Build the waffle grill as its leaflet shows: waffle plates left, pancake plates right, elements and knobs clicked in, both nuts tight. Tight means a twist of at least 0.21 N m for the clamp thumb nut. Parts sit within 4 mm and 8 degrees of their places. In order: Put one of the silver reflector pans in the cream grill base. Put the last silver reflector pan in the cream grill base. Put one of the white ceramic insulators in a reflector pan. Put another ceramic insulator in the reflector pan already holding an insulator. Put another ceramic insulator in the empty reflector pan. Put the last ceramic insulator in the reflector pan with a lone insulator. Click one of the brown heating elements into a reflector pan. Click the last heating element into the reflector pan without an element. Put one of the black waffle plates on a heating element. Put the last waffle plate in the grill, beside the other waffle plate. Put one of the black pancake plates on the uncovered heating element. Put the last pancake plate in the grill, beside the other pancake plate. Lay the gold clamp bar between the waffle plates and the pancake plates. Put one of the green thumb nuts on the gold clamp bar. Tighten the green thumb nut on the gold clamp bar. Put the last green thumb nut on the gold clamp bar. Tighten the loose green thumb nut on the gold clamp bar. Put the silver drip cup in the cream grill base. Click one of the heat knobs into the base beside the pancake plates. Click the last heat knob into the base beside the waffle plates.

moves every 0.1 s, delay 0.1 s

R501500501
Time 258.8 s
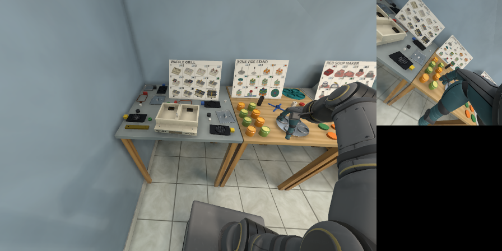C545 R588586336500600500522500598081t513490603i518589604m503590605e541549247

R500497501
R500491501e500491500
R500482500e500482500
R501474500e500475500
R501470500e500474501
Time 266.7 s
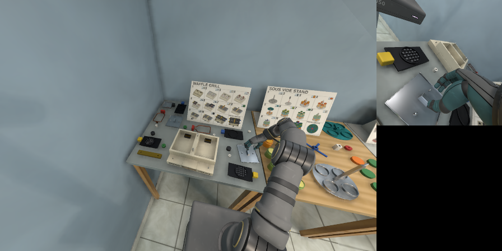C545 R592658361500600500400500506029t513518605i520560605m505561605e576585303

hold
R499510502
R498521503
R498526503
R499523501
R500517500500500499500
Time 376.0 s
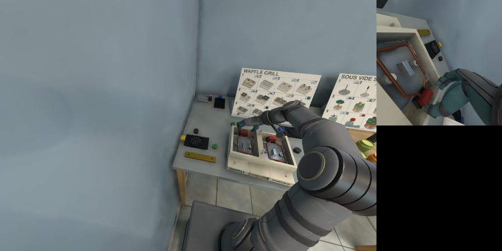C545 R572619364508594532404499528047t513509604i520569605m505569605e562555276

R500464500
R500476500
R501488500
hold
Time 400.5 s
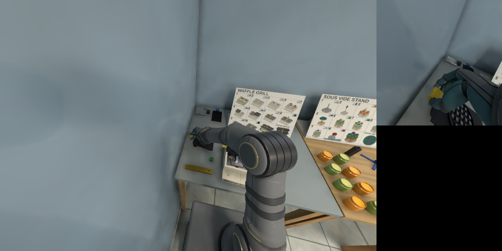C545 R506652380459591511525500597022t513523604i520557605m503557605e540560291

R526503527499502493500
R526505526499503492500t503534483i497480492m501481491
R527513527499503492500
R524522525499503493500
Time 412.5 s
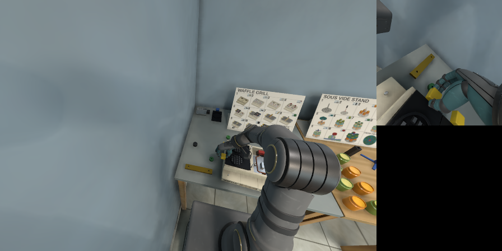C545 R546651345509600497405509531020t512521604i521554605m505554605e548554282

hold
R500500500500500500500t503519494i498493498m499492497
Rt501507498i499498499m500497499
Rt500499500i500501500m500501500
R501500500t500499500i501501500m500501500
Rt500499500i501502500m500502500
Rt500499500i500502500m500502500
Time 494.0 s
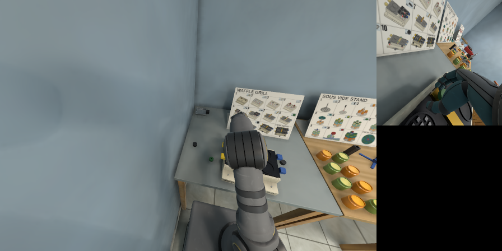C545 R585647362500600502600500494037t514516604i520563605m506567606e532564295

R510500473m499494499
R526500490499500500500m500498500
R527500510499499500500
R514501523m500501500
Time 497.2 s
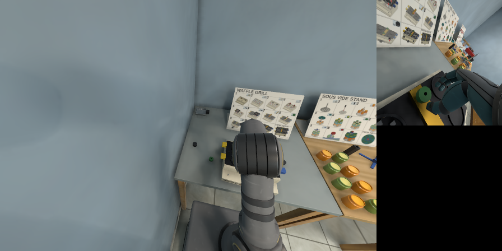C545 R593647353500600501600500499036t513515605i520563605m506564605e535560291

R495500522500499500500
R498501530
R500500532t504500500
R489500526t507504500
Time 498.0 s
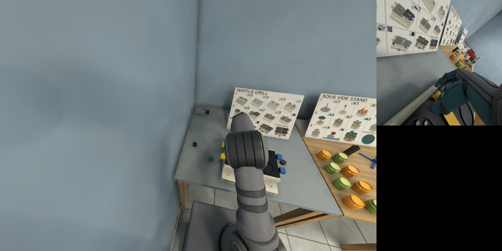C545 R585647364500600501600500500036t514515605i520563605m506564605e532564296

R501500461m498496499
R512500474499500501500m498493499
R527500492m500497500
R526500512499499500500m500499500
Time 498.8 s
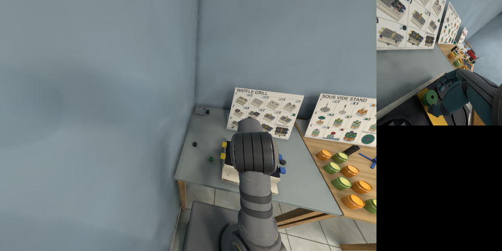C544 R591647358500600500600500502040t507511604i520563605m505563605e534562294

R474500514t505507500
R475500493501499500500t502503500
R490499476t500501500
R500500464t499499500
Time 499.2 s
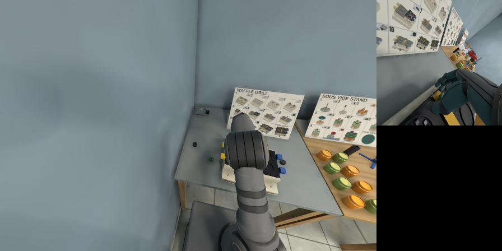C545 R585647364500600501600500502035t514516604i520563605m505564605e532564296

R501500461
R512500474m499494499
R527500493499499500500m500498500
R526500512
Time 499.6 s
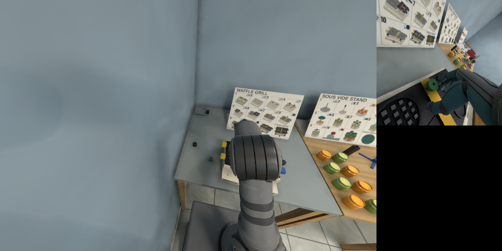C545 R585647353500600502600500503037t513515604i520566605m505564605e532558288

R512501524
R501501529
R499500531
R487500526t507505500
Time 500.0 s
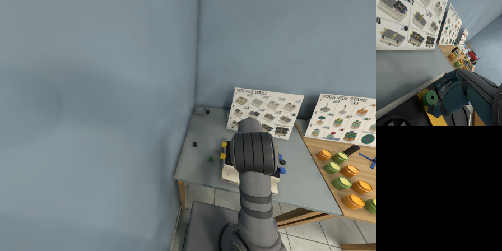C544 R591647358500600500600500504040t507511604i520563605m505563605e534562294

R474500514501499500500t506507500
R475500493t502503500
R490499475t500501500
R501500464t499500500
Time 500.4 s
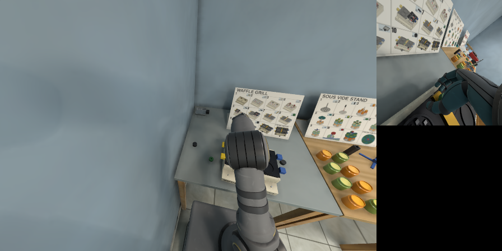C545 R585648364500600501600500505035t514516604i520563605m505563605e532564295

R503500460499500501500
R513500474t499499500m498494499
R527500493m499498499
R525500513
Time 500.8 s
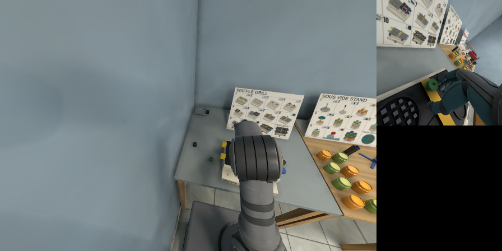C545 R586647353500600501600500506037t513515604i520566605m505564605e532558288

R511501525500499500500
R500500530m501501500
R499500531
R486500526t509504500
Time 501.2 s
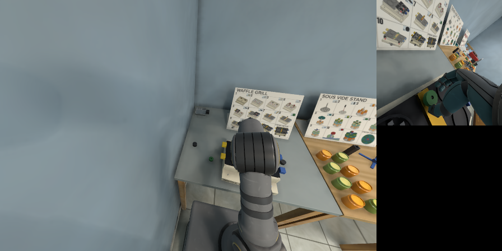C544 R591648358500600501600500507039t505512604i520563605m505563605e534562294

R473500514500500500500t509508500
R475499493t503503500
R491499475t500501500
R502500464500499500500t499499500
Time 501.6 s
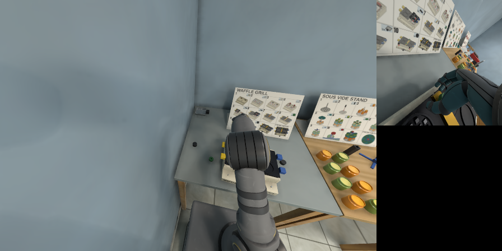C545 R585648364500600501600500507035t514516604i520563605m506564605e532563295

R505501459m498497500
R514500473m498493499
R527500491m499496500
R525500513500500500500t499500500i499497500m500499500
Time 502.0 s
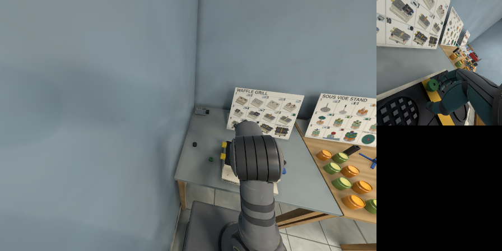C545 R586648353500600501600500509038t513515604i521566605m506564605e532558287

R510501525
R500500530500499500500
R498499531
R485500527t510503501
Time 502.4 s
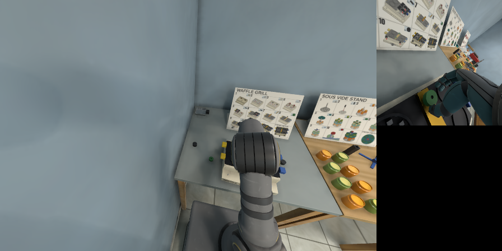C544 R592648358500600501600500509038t504513603i520563605m506563605e534561293

R473500514t511507501
R476500492t504504500
R491499475t500501500
R502500464500499500500
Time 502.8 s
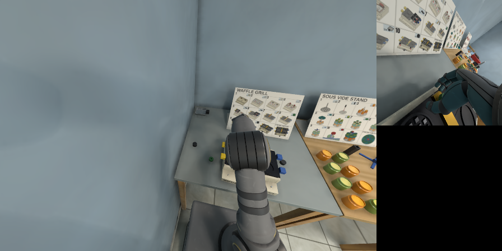C545 R584648364500600501600500509035t515515605i520563605m506563605e532563294

R505500459
R515500473t499499500m497493499
R528500491
R529500503m500499500
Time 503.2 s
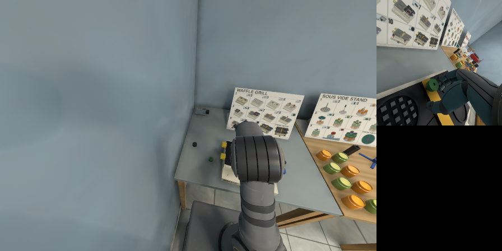C545 R586648353500600502599500511037t513515605i520566606m506564605e532558287

R518500504m500501500
hold
hold
hold
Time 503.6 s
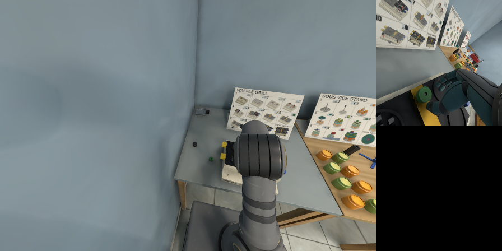C545 R593648353500600501599500510036t513515605i520563605m505563605e535559289

R496500511
R493500521
R495500530
R496500532
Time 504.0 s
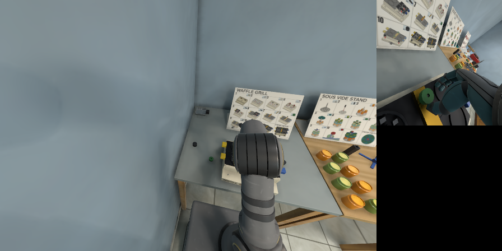C545 R592648356500600501600500510036t509515604i520563605m505564605e534560292

R483500527t511501501
R469499519
R476500496t515507501
R492499475t503502500
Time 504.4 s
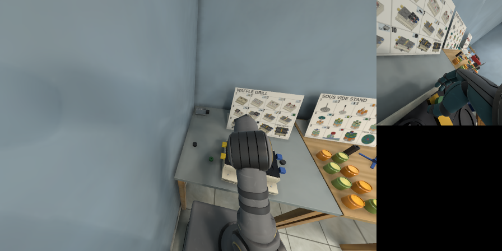C545 R589648364500600501599500511039t509512604i520563605m505564605e533564296

R503499463t499500500
R505501459
R515500473t498500500m498493499
R527500492
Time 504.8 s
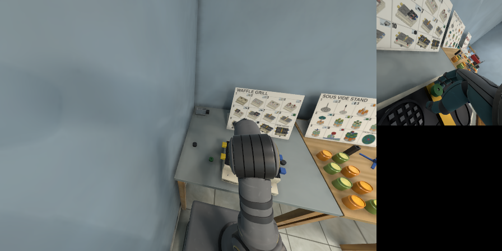C545 R585648355500600501599500511040t514515605i522569606m506566606e532559288

R525500514t499500500m500499500
R510501525
R500500530
R499499529
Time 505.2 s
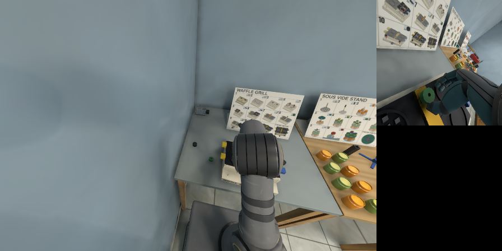C545 R592648356500600501599500510037t509514604i520563605m505563605e534560291

R494499514t511502501
R488499496t517506501
R489500486t513509500
R494500489t502503500
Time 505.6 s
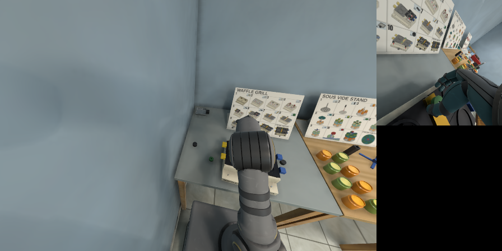C545 R590648361500600501599500510037t512513605i520563605m505563605e534562293

Rt498500500
R501500500t496499500
hold
Rt499502500i500497500m500497500
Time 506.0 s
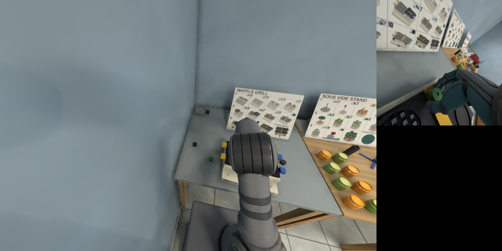C545 R588648358500600501599500510035t513516604i520563605m505563605e533561292

Rt499505500i500495500m500495500
Rt500505500i500495500m500495500
Rt500504500i500495500m500495500
Rt500504500i500495500m500495500
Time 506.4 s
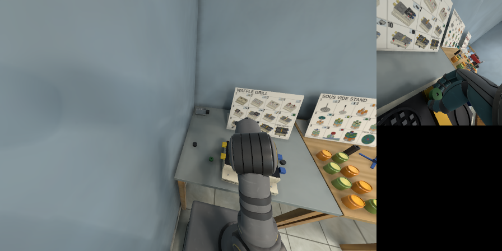C545 R588648358500600501599500510027t513519604i520559605m505559605e533561292

Rt500499500i500495500m500497500
Rt500501500i500499500m500499500
Rt501515496i499494498m500493497
Rt503528490i498488495m500487494
Rt504535484i498483493m499483492
R501499500500503500500t504533485
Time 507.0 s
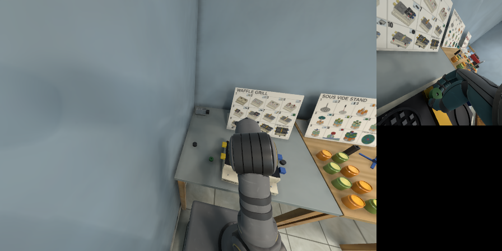C545 R588648358500600501599500510020t513523604i520555605m506556605e533561292

R501499500500518500500t504533485i498483494
R501499500500535500500
R501499500500548500500m500483492
R501499499500552500500
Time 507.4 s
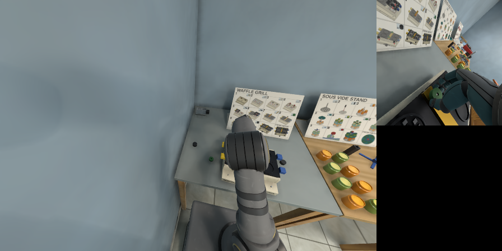C545 R588648358500600501599500485018t509523604i522553605m504555605e532564295

R501499499500553500500t510533484
R500499498500553501500
R500500498500553501500
R499499498500553501500t515533484m499481491
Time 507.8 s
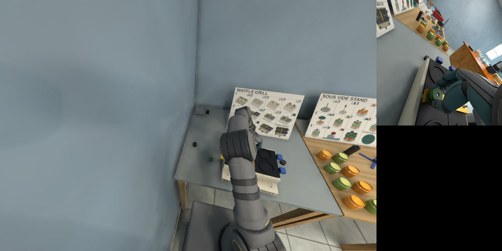C545 R588648358501600501570500429017t505524603i522552605m505556605e534575306

R499499498500553500500
R498499498500550501500
R498499498500535501500t519532484i495486494m499479490
R500499499500518501500t520531485i494483493m499481491
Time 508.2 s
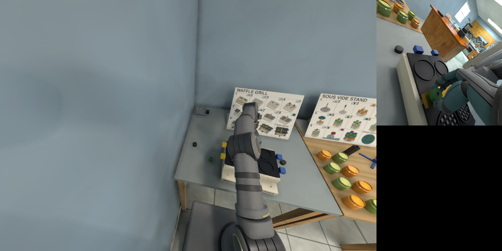C545 R588648358501600501516500401015t503526602i523552605m506555605e544587314

R501499500500506501500t522531484
hold
R503499501t521531484i497480492m499486493
Rt515524490i497484494m500490495
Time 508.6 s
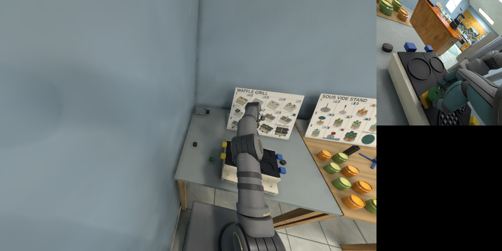C545 R588648358500600500507500400014t505527602i521555605m505551604e548590316

Rt506508499i498495499m500497499
Rt499499500i499501500m499501500
Rt500499500i499501500m500501500
Rt501499500i499502500m500501500
Rt502498500i499502500m500501500
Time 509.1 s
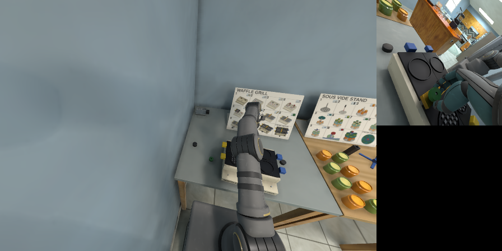C545 R588648358500600500506500400018t502525603i521556606m505554605e548590315

Rt504494500i500505499m500505499
Rt507489501i500509499m500511500
Rt508491501i500506500m501512500
Rt505495501m501506500
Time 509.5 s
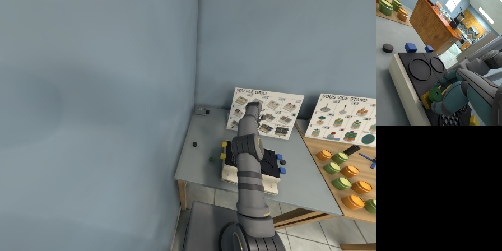C545 R588648358501600500506500400030t506519603i520562605m505560604e548590315

Rt503499501m501500500
Rm500498501
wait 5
R500500499
hold
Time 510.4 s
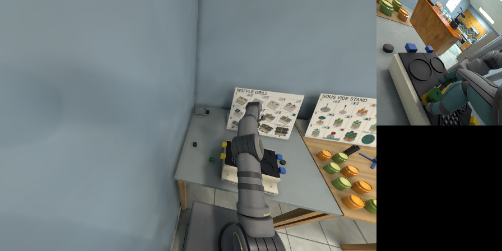C545 R588648358500600500506500400038t512514604i520565606m505565606e548590315

hold
hold
R501499500500485500500t501501500i500499500m500499500
R501499500500469500500
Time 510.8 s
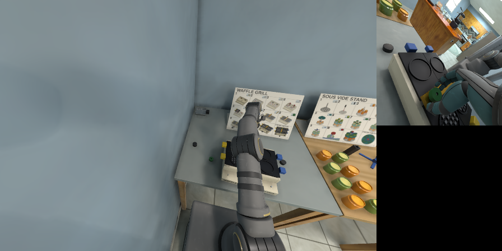C545 R588648358500600500507500400038t512514604i520565606m505565606e548590315

R500499500500456500500i500499500
R500499500500453499500
R500499500500453499500
R500499500500453499500
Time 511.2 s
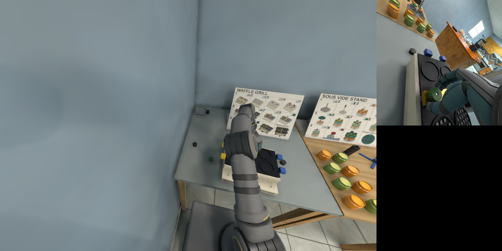C545 R588648358500600501554500416037t513515604i520564606m505564605e539582312

R500499499500453500500
R500500499500456500500
R500500500500469500500
R500500500
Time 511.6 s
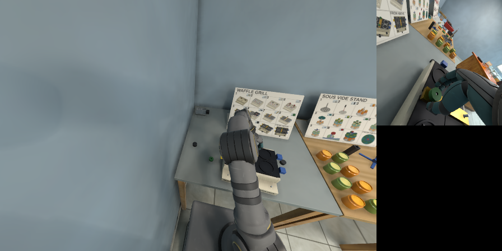C545 R588648358500600501590500456037t513515604i520564606m505564605e532571303

hold
hold
hold
Rt500505500i500494500m500495500
hold
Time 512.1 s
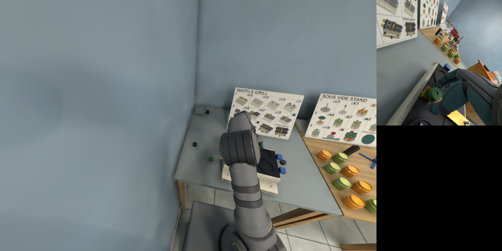C545 R588648358500600501593500463036t513515604i520564606m505564605e531569300

Ri500494500m500494500
Rt500504500i500494500m500494500
Rt500504500i500494500m500494500
Rt500504500i500499500m500499500
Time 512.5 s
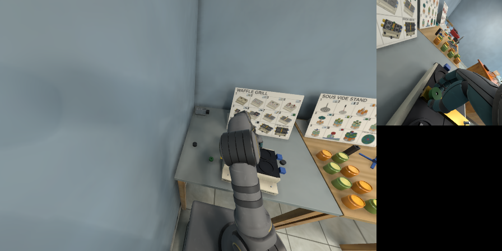C545 R588648358500600501593500463025t513520605i520557606m505557606e531569300

Rt500507498i499495498m500496498
Rt502520493i498489496m500490495
Rt503531487i498482493m499484492
Rt504533485i498481493m499483492
R501499500500509500500i497481493m499483492
R501499501500525500500i496481493
R501499501500540500500t505532485m499484493
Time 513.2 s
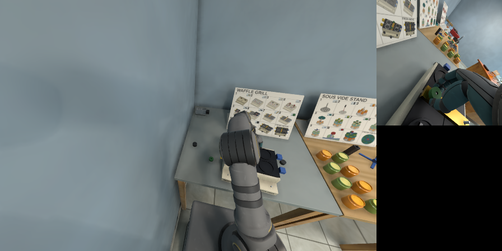C545 R588648358500600501592500461019t512523604i521555605m505554604e531569301

R501499500500548500500t507530487i497482494m499485494
R500499499500550500500t510531487m500484493
R500499498500550500500t511532485i496483493m500482492
R499499498500550501500t514532485m500482491
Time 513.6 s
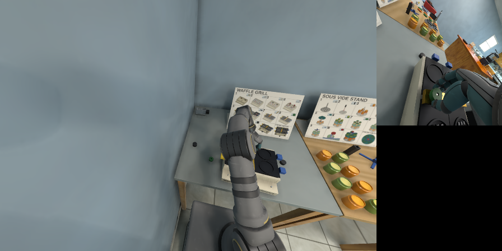C545 R588648358501600501561500421017t505524603i522552605m505555605e536579309

R498499498500551501500t518532486m499481491
R499499499500542501500
R500499500500525501500t521530486i496482493
R503499501i497480492m500488494
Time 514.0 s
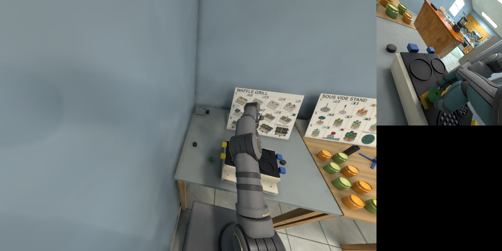C545 R587648358501600500506500400012t502528602i520554605m505551604e547590315

hold
Rt521528485i496479491
hold
Rt512515495i498489496m499494497
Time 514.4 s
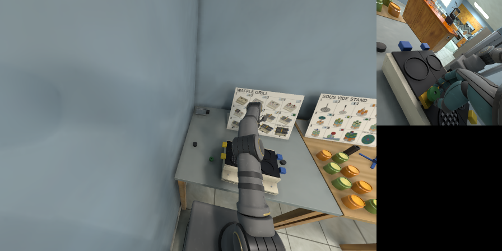C545 R587648358500600499498499400011t504529602i521554605m506550604e550591316

Rt498499500i506498500m500501501
Rt498498500i506500500m500503501
Rt498498500i503500500m500503501
Rt500498500i502501500m501503500
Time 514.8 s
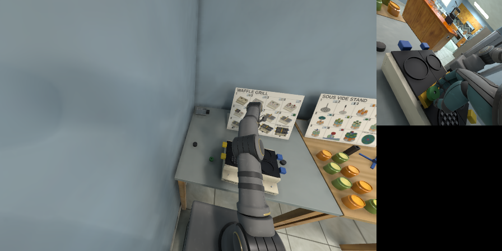C545 R587648358500600499498499400012t504528602i520556606m506550604e550591316

Rt501498500i501502500m501503500
Rt506490501i500508499m501509500
Rt510486502i498509499m500513500
Rt512486502i498506500m499513500
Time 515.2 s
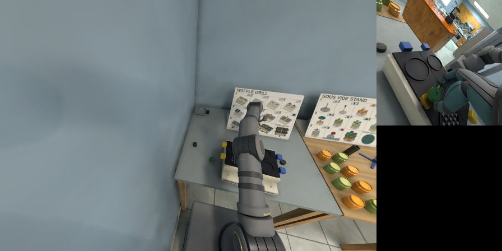C545 R588648358500600500498500400022t503523602i523559605m506556604e550591316

Rt506494501m499505500
Rt502500501m499500501
Ri499500500m500498501
hold
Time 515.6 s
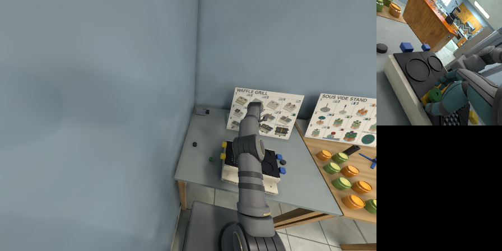C545 R588648358501600500498500400041t513512604i521565605m505566605e550591316

Rm500499500
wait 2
R500499500500483500500t500503500i500499500m500499500
R500499500500466500500t500508499i500496500m500496500
R500499500500452500500t500503499i500499500m500499500
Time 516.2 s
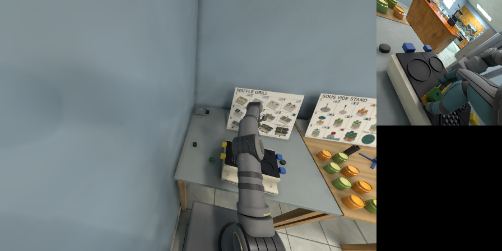C545 R588648358500600500508500400037t513515605i520564605m506564605e549591315

R500499500500449500500t500499500
R500500500500448500500
R500499500500448500500
R500499499500447499500
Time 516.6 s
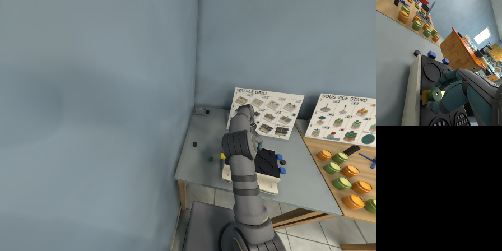C545 R588648358500600501563501422035t513516605i520564605m506564605e537580310

R500499499500450499500
R499500499500465500500t500499500
R499500500500482500500
hold
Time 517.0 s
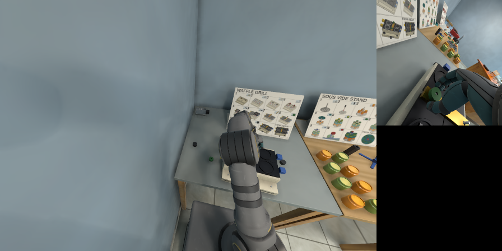C545 R588648358500600501594500465036t513515605i520564605m506564605e531569301

hold
R501500500
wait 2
Rt500505500i500495500m500495500
hold
Rt500505500i500495500m500495500
